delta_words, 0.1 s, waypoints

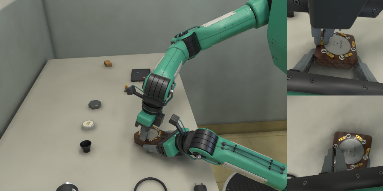R -27 622 789, -24 97 10, 44 1 90, 5. L 12 654 799, -67 42 61, 68 0 74, 85. Camera 672, -2 50 86, 100 5 0

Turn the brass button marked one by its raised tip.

R down 1 away 1 ccw 13 open 1 L left 1 tipaway 0 close 10
